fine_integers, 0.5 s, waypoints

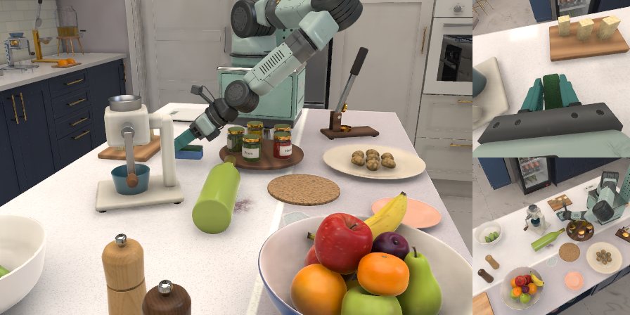R 355 -158 63, 11 -79 -60, -99 -13 0, 34. Camera 1406 313 434, -90 -26 -34, -28 96 -1
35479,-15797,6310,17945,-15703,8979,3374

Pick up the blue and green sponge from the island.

40475,-8179,13816,20560,-13203,10323,2236
